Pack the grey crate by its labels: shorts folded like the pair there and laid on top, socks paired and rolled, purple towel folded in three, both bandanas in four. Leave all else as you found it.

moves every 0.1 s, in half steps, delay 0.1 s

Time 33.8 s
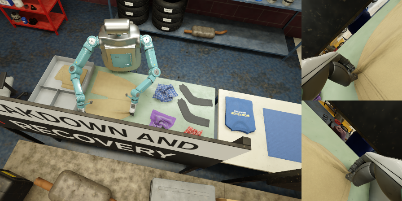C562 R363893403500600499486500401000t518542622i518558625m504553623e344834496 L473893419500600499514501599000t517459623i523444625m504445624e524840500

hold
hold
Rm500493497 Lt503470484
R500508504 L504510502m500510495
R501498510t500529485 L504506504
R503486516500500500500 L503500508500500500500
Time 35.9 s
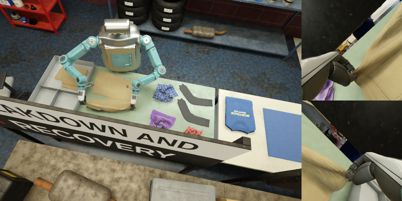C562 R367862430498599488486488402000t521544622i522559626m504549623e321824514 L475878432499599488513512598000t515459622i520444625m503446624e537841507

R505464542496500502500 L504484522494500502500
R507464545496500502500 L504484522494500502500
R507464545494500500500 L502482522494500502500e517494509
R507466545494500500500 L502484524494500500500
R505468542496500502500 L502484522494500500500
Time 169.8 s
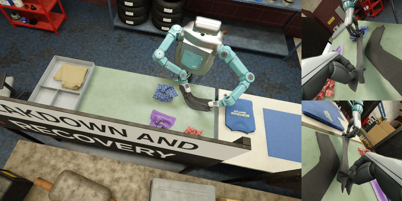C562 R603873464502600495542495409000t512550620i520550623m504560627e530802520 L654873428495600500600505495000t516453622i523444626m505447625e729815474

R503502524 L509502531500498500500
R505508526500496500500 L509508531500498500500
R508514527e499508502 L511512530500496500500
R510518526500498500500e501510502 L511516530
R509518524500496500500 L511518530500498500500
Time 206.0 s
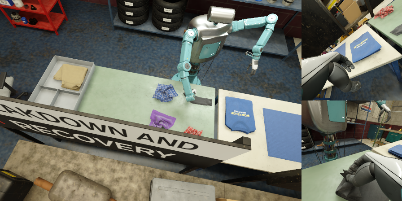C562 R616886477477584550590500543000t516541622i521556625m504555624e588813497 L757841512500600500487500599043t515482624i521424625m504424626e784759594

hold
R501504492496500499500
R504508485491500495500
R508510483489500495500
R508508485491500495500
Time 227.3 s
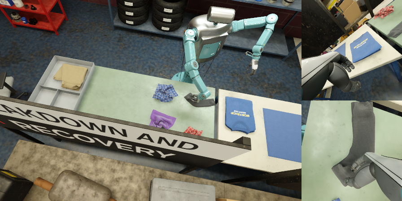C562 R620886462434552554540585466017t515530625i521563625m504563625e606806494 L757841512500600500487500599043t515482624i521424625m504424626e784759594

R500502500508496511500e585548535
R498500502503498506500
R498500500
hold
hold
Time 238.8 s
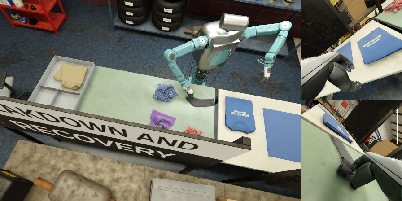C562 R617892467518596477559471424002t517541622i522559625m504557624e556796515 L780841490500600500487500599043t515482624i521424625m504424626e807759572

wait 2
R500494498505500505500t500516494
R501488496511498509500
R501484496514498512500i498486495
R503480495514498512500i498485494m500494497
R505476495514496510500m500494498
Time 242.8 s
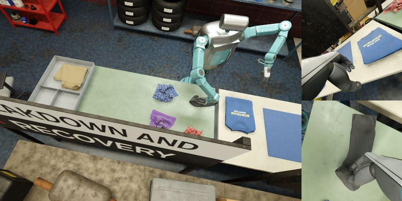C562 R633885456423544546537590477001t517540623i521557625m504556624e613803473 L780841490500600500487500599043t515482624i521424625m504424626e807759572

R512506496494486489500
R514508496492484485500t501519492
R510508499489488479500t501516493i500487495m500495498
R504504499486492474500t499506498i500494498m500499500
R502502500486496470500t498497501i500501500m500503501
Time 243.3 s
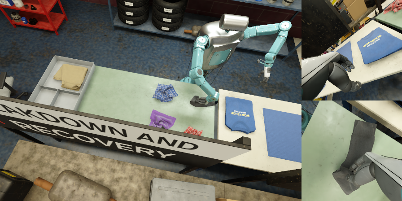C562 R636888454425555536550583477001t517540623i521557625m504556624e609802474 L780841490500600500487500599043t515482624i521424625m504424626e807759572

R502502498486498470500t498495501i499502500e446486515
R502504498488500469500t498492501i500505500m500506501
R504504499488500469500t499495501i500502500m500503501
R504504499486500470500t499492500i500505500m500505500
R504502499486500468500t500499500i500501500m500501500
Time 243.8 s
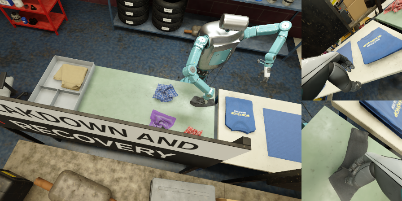C562 R637889454442577526571563469014t515532624i521561625m504561626e594800478 L780841490500600500487500599043t515482624i521424625m504424626e807759572

R502500498486500468500t500496500i500505500m500505500
R502500500486500468500t501500500i500501500m500501500
R502500500486500468500t500495500i500505500m500506500
R502500500486500468500t501500500i500501500m500501500
R500498500488500469500t500494500i500506500m500506500
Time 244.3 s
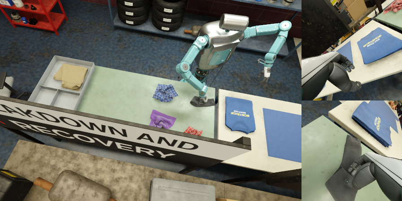C562 R639890453468594514586535462022t515528625i521565625m504565625e580800486 L780841490500600500487500599043t515482624i521424625m504424626e807759572

R502496500488500471500t500499500i500501500m501500500
R502496500488500471500t500493500i500505500m500505500
R500498500488500471500t500497500i500501500m500501500
R500496500488500473500t501492499i500506500m500506500
R500496500488500473500t501491499i500506500m500506500
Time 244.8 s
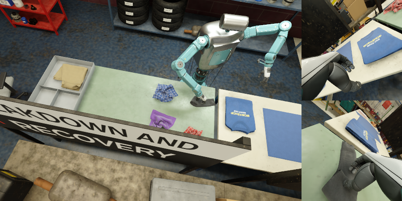C562 R641889452494600503591507460034t515522625i521571625m504571626e571801494 L780841490500600500487500599043t515482624i521424625m504424626e807759572

R500496500491502481500t501492499i500505500
R498500500495502491500t500494500
R502500500t500497500
Rt500499501
Rt500501501
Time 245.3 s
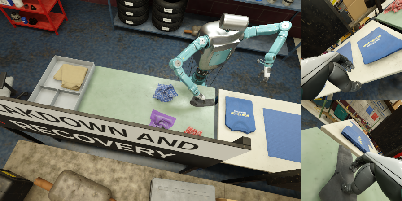C562 R641888452508600496591492459049t515513624i521576625m504576626e568802498 L780841490500600500487500599043t515482624i521424625m504424626e807759572

Rt500502501
Rt500503500
hold
R498498500t500502500
R495492497500502500500t499502500
R491484495500506498500t499501500i500501500m500501500
R485478494499510496500
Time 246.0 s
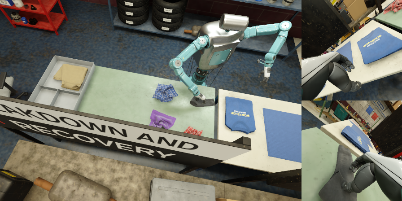C562 R641888452507600497591492459045t516516624i521576625m504577626e568802498 L780841490500600500487500599043t515482624i521424625m504424626e807759572

R477476497499512496500
R473482506497512496500
R469490512495510495500
R466496519497508492500
R464498519497508492500
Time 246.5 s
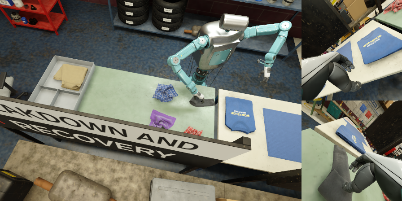C562 R635883452511599494586488451046t515517624i521577625m504577626e563798504 L780841490500600500487500599043t515482624i521424625m504424626e807759572

R464504521497508492500
R468514520497506494500
R478522513497504496500
R489524506497504496500
R494526501
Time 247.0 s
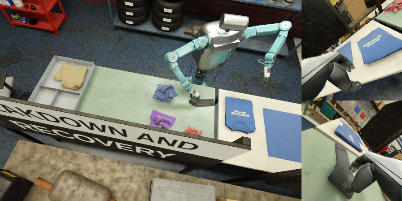C562 R627885457516598490582481446046t515517624i521577625m504577626e558797511 L780841490500600500487500599043t515482624i521424625m504424626e807759572

R498522500
R500512502500500500500
hold
Rt501500500
hold
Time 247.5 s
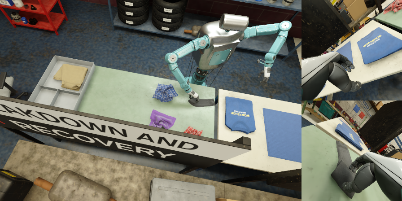C562 R626889457517598489581480445046t515517624i521577625m504577626e558800511 L780841490500600500487500599043t515482624i521424625m504424626e807759572

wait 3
Rt500499500
Re497510508
hold
Re497512510
hold
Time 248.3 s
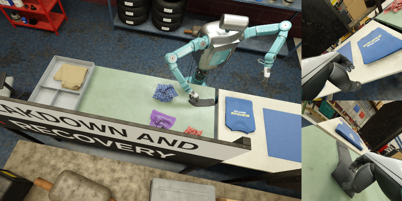C562 R626889457516598490581480445046t515516624i521577625m504577626e558801512 L780841490500600500487500599043t515482624i521424625m504424626e807759572

R500502500e497512510
Re498516512
hold
Rt500501500e498514512
Re498520516
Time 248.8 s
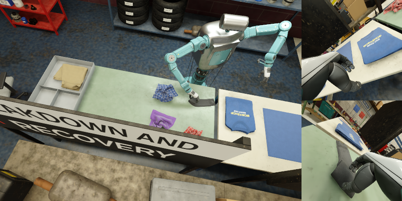C562 R626889457516598490581480445046t515516624i521577625m504577626e557804515 L780841490500600500487500599043t515482624i521424625m504424626e807759572

Re498522518
Re498522518
Re499528522
Re502534526
Re504540530
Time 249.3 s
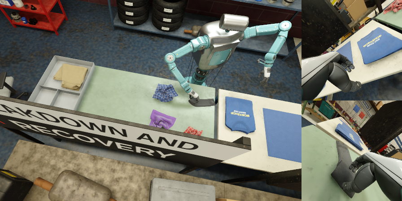C562 R626889457516598490581481445046t515516624i521577625m504577626e557810520 L780841490500600500487500599043t515482624i521424625m504424626e807759572

Re507546533
R498496502498502498500e505536534
R497488506495506497500e498514531
R493486511495510495500e491494525
R489492512495510495500
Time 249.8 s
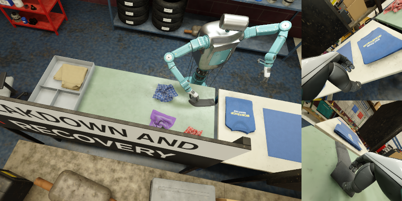C562 R626887458518598487579478443046t515516624i521577625m504577626e557819528 L780841490500600500487500599043t515482624i521424625m504424626e807759572

R485498510495510497500
R487500510497510496500
R491506507
R498514502500502502500
R502516500503502504500
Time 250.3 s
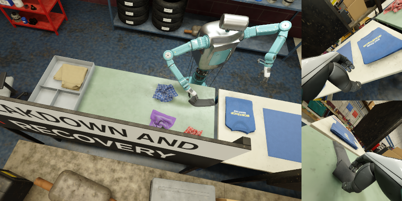C562 R623888460520597484574474438046t515517624i521577625m504577626e555816532 L780841490500600500487500599043t515482624i521424625m504424626e807759572

R500508498
hold
hold
hold
R502506500502500502500
R504516499505500505500
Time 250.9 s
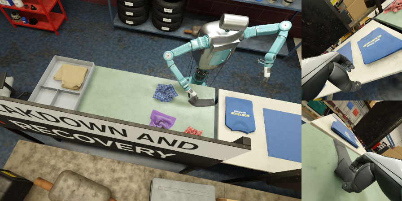C562 R623889460518597485574476437046t515517624i521577625m504577626e556818532 L780841490500600500487500599043t515482624i521424625m504424626e807759572

R504518497505500507500
R502508500
hold
hold
R500504500t500502500i500498500m500499500
R502504498t500510499i500494499m500496499
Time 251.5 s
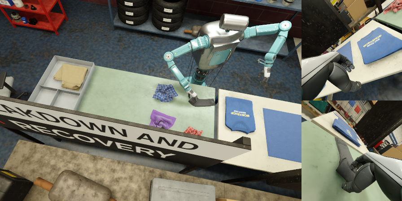C562 R623891460515598487575480436046t515517624i521577625m504577625e557820532 L780841490500600500487500599043t515482624i521424625m504424626e807759572

R504504497502500502500t501516498i500490499m500494499
R504506497t501522495i499485497m500492498
R504506497t501518495i499486497m500492498
R502504498500500500500t501514496i500487497m500492499
R502506500498500498500t501510497i500490498m500493500
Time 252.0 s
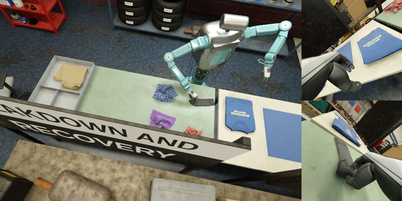C562 R624891459514598487575481436014t516537621i520565623m504568623e558822531 L780841490500600500487500599043t515482624i521424625m504424626e807759572

R502506500497498496500
R502506500497498496500t501510497i499489497m500494499
R502506498497500496500
R502506498495500495500t501511496i500489497m500494499
R502506500495500493500t501512496i500488497
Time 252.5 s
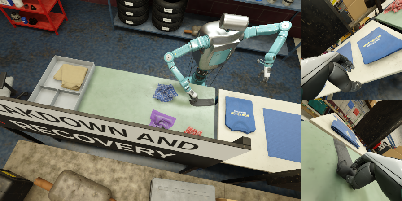C562 R625891458518597484574476437009t516539621i520563624m504563624e558822531 L780841490500600500487500599043t515482624i521424625m504424626e807759572

R502506500495500495500
R502506498497500496500t501513495m501494498
R504506497t501514495i500487496
R504506497500500498500
R504506497
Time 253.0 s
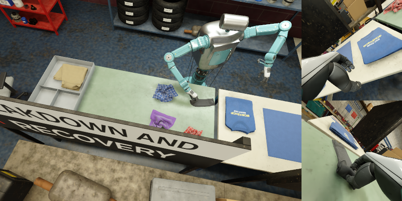C562 R626891457522596481573471438008t517539621i521562625m504562624e558822532 L780841491500600500487500599043t515482624i521424625m504424626e807759572

Rm500494498
R502504500i499486495
hold
R500506500t500515495
Rm500494498
hold
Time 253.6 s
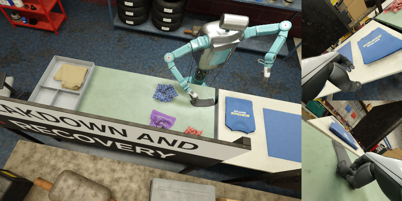C562 R627892457523595481573470438008t517539622i522562625m504562624e559823532 L780841491500600500487500599043t515482624i521424625m504424626e807759572

R500504500m500493498
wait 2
R502494500505498505500
R504488499510496513500t501516494
R508478497515492518500i499485495
R509470495519492524500
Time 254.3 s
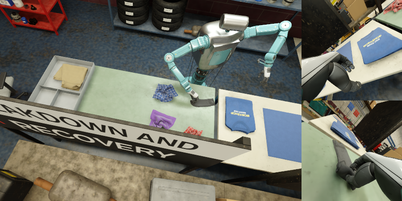C562 R627890457517597486576478439008t517539622i522562625m504561625e558822530 L780841490500600500487500599043t515482624i521424625m504424626e807759572

R511470492522490527500m501493497
R511476492520490528500
R513482494518490528500t500517493i499485495
R514488496518488528500
R518490496518486528500m500493498
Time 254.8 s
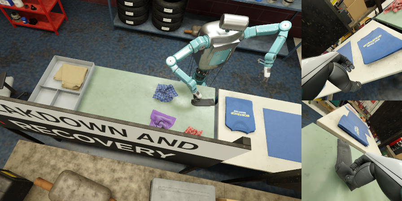C562 R629884456493600503583508444007t517538623i521561625m505560624e563822519 L780841490500600500487500599043t515482624i521424625m504424626e807759572

R518492496516486528500t500518493
R520492495516488528500
R520494495516488530500
R522496495516486530500t500519492i499485494m500493497
R522498495516486528500t500520492
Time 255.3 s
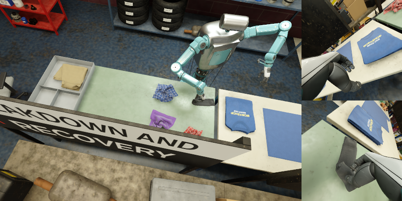C562 R633881455467593515583537458007t518537623i521560625m504559625e575829506 L780841490500600500487500599043t515482624i521424625m504424626e807759572

R522500495516488528500
R522500497514488530500i499486495
R522502497512486531500
R522504497510486531500i499486495
R522508497508486531500
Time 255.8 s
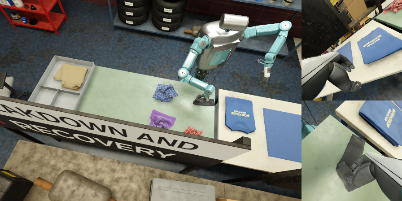C562 R638881454441578521573563473007t518536623i521559625m504558624e591831494 L780841490500600500487500599043t515482624i521424625m504424626e807759572

R522510497508486531500i499486495
R522512499508486531500
R522514499508486531500
R522516499508486529500e564492477
R520516497508486529500i499486495e562486478
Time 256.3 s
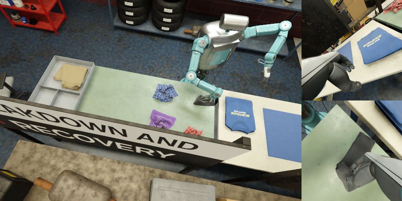C562 R643883454419556517555583487007t518536624i521559625m504557624e609832487 L780841490500600500487500599043t515482624i521424625m504424626e807759572

R516514498505488525500e554490485
R512510498504492518500
R506506499503496508500
R502502500500498502500t500522491
hold
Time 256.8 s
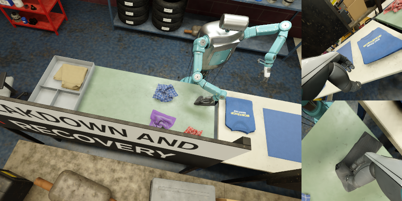C562 R645885453410541513541591495007t518536624i521558625m504557624e621830483 L780841490500600500487500599043t515482624i521424625m504424626e807759572

hold
hold
R507502505499494496500
R513502508499488490500
R517504508500484482500
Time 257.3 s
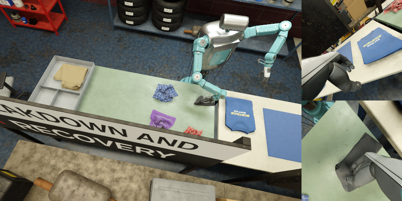C562 R647886454410543510543590495007t518536624i521558625m504557624e620830483 L780841490500600500487500599043t515482624i521424625m504424626e807759572

R517508508499484476500
R511508505498490472500t499516494i499490496m500497499
R506506503500496468500t498504499i500497499m500501501
R504502499500500468500t497497500i500502500m500504501
R504504499500500468500t497495501i501503500m500504501
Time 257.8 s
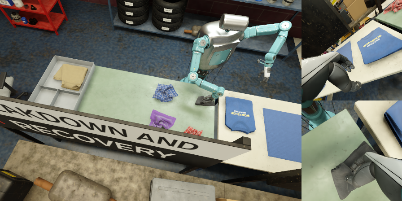C562 R650888455423564501564577499009t518535624i521560625m504559625e612832486 L780841490500600500487500599043t515482624i521424625m504424626e807759572

R504502499500500468500t497494500i500504500m500506500
R504502499500500468500t498495500i500503500
R504502499499500466500t498494500i500504500m500504500
R504500499499502466500t499495500
R502500500499500466500t500494500i500503500m500503500
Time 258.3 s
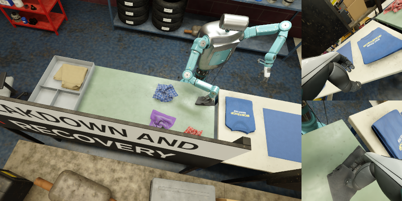C562 R652889455446584501584554499023t514527624i521565625m504566625e600833490 L780841490500600500487500599043t515482624i521424625m504424626e807759572

R502500502499500466500t500495500i500502500
R502498502499500466500t500494500i500504500m500504500
R502496500499500466500
R500496500499500466500t501495500i500504500m500504500
R500496500500500468500t501496500i500504500m500503500
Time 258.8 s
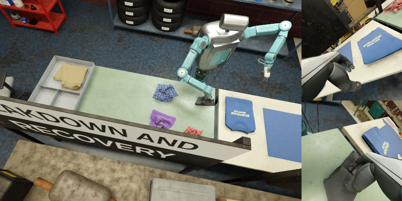C562 R654889455474597500597526498036t514519624i521570625m504570625e590833496 L780841490500600500487500599043t515482624i521424625m504424626e807759572

R500496500500500468500t501495500i500504500m500504500
R500494500499500466500i500504500m500504500
R500494500499500466500t501496500i500504500m500504500
R498494500500500470500m500503500
R500498500499500480500
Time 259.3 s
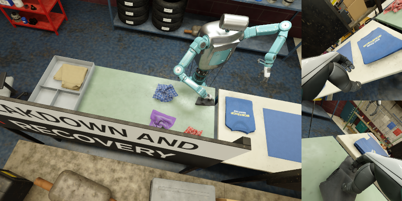C562 R655887455504600500600496498048t515513624i521576625m504576625e582834503 L780841490500600500487500599043t515482624i521424625m504424626e807759572

Rt500500499
Rt500501500
Rt500502500
Rt500503500
Rt499503500
R500500500t499503500
Rt499503500
hold
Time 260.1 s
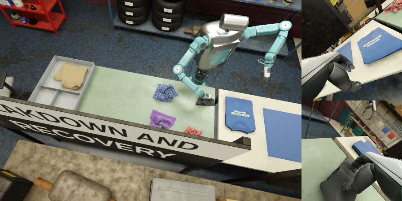C562 R656887455510599500599490498046t515516624i521577625m504577625e581834505 L780841490500600500487500599043t515482624i521424625m504424626e807759572

Rt500502501
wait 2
R497492496500504500500t501500500i500501500m500501500
R497480492500506498500t501498500i500502500m500502500
R492474489502510498500t500497500
R486472490501514496500
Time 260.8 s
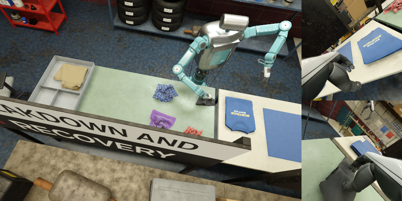C562 R655884453511599499599489495047t516517625i521578625m504579625e580834505 L780841490500600500487500599043t515482624i521424625m504424626e807759572

R477478495499516494500t500498500i500501500m500501500
R466486501499514492500t500498500i500501500m500501500
R458492502499514490500
R454496504498514488500i500502500m500501500
R454502506496514488500
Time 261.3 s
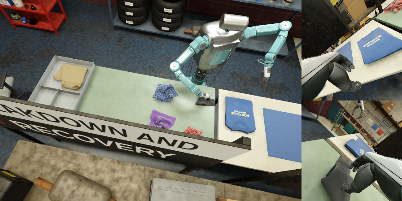C562 R647880453517598497597483482051t515514625i521580625m504580625e573830510 L780841490500600500487500599043t515482624i521424625m504424626e807759572

R454508506497514490500t500499500m500501500
R463516507497512490500
R473524506497510490500e483494526
R484526504499506492500e494504519
R492522503
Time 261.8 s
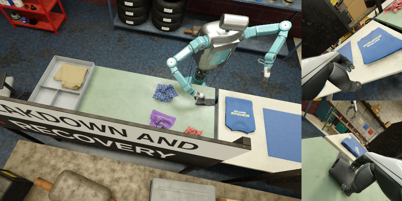C562 R638884454526596492592473472053t515513625i521581625m504581625e565826519 L780841490500600500487500599043t515482624i521424625m504424626e807759572

R498514502500500498500
hold
hold
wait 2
R503506495500500502500t500498500i500501500m500501500
R507512493501498504500i500502500m500503500
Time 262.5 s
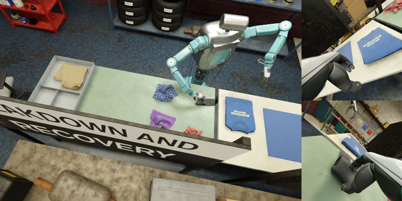C562 R637886454527596492592472472053t515513625i521581625m504581625e565828520 L780841490500600500487500599043t515482624i521424625m504424626e807759572

R511514492501498506500
R509512493501498506500
R505508495
hold
hold
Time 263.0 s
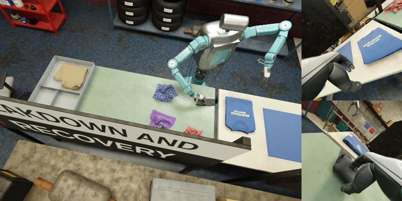C562 R639889453524597493593475473057t515511625i521583625m504584625e568830518 L780841490500600500487500599043t515482624i521424625m504424626e807759572

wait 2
R500504500i500501500
R502512498502498502500
R504516499503498504500
R502512500i499501500
R500508500
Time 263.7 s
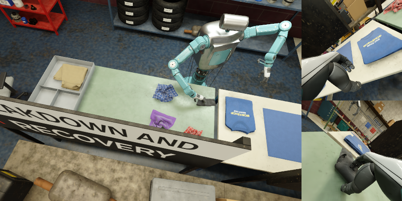C562 R640891452522597494594477474058t515511625i521583625m504584625e569831517 L780841490500600500487500599043t515482624i521424625m504424626e807759572

R500506500t500499499
R502506500t500501500i500499500m500499500
R504506499500500502500t500509499i500493500m500497500
R506506499503500504500t501516498i500489499m500494499
R506506499503500504500t501523496i500484498m501491498
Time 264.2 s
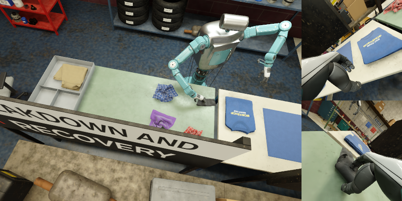C562 R640891452521597494594478474051t515515624i521581625m504582625e570831517 L780841490500600500487500599043t515482624i521424625m504424626e807759572

R504506499t501516497m501492499
R504506499t499493502i500500501m500500501
R504506499t499490503i500502502m500498502
R504506499500500500500t500499501i500498500m500500501
R506506499500500498500t501515497i500491498m500496499
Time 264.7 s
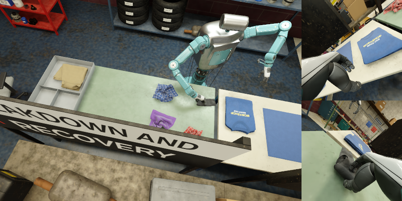C562 R642891452521598494594478473036t515523624i521572625m504575625e571832516 L780841491500600500487500599043t515482624i521424625m504424626e807759572

R506506499499500496500t502524493i500486496m500493498
R504506501499500494500t501519494i500487497m500493499
R502506502497500492500t501512496i500490498
R504506499497500492500t501507498i500492499m500496500
R504506499499500494500t501508498i500491498
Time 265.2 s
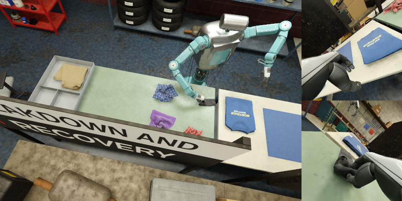C562 R643891451526596492593472474007t517542620i521562623m504567623e571834517 L780841490500600500487500599043t515482624i521424625m504424626e807759572

R504506499t501509497m500496499
R506506499t501510496i499490497m500496499
R506506499500500500500t501511496i499489497m500496499
R506506499m500496500
hold
